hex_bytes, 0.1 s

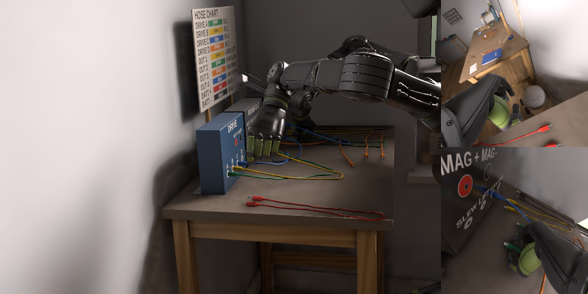R 239 506 1869, -16 98 8, 42 0 91, 1, tips 18 34 106, 19 55 109, 6 44 64, -10 41 57, -21 41 52. L 52 366 1215, -22 97 8, 31 0 95, 9, tips 17 -30 107, 18 -64 108, 6 -43 74, -10 -40 66, -21 -40 60. Base. Camera 504, -2 26 97, 100 7 0

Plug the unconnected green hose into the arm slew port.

8037FC804801807801F5D7FA7DF8077FC8247FC800800800800800800800800800800800800800800800E7F800800800800800800800800800800800800800800800800800800
